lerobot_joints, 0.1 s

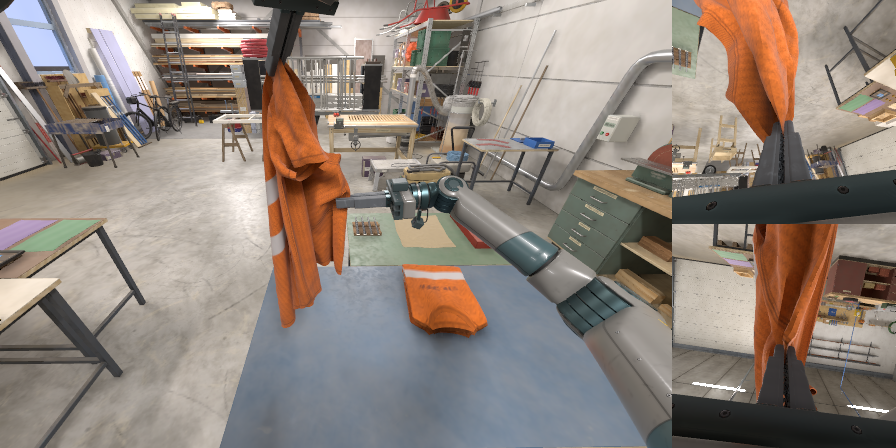R joints 69 33 -56 82 137 -54 -63, 708 -14 1395, 3 100 -9, -100 3 0, 3. L joints 139 8 -105 68 91 -102 84, 701 111 1678, 58 42 -70, -58 81 1, 3. Torso joints 931. Base. Head 0 31. Camera 148 -3 1678, 85 0 -53, 0 -100 0
{"right_j1.pos": 68.8, "right_j2.pos": 33.2, "right_j3.pos": -55.6, "right_j4.pos": 81.6, "right_j5.pos": 136.9, "right_j6.pos": -53.6, "right_j7.pos": -62.8, "right_grip.pos": 2, "left_j1.pos": 139.4, "left_j2.pos": 8.4, "left_j3.pos": -105.2, "left_j4.pos": 68.2, "left_j5.pos": 91.0, "left_j6.pos": -101.9, "left_j7.pos": 83.6, "left_grip.pos": 2, "t1.pos": 930.8, "forward.pos": 0.0, "left.pos": 0.0, "turn_left.pos": 0.0, "pan.pos": 0.0, "tilt.pos": 31.5}

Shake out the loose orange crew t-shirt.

{"right_j1.pos": 72.8, "right_j2.pos": 35.2, "right_j3.pos": -57.4, "right_j4.pos": 82.8, "right_j5.pos": 135.6, "right_j6.pos": -55.6, "right_j7.pos": -58.9, "right_grip.pos": 3, "left_j1.pos": 139.8, "left_j2.pos": 13.9, "left_j3.pos": -103.3, "left_j4.pos": 75.5, "left_j5.pos": 91.9, "left_j6.pos": -96.6, "left_j7.pos": 78.0, "left_grip.pos": 0, "t1.pos": 930.7, "forward.pos": 0.0, "left.pos": 0.0, "turn_left.pos": 0.0, "pan.pos": 0.0, "tilt.pos": 31.6}
